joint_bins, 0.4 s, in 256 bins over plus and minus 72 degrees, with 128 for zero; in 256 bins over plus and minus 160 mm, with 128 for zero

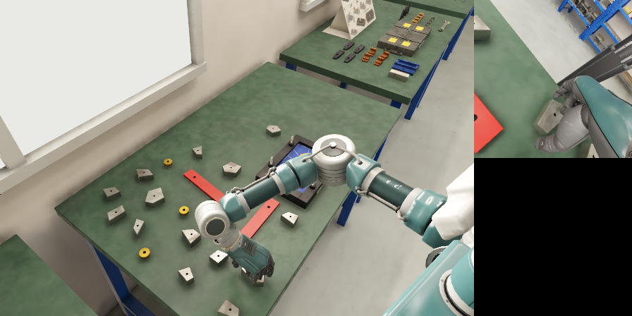R joints 84 4 -104 80 111 -103 -139, 409 57 870, -1 0 -100, -81 -58 0, 52, tips 15 1 124, 15 92 125, 6 44 74, -10 40 66, -21 39 59. Torso joints 692. Base. Camera 99 374 1696, 56 -45 -69, -61 -79 2

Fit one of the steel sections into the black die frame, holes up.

128 128 128 128 128 128 128 100 128 136 128 128 120 128 128 128 128 128 128 128 128 128 128 128 128 128 128
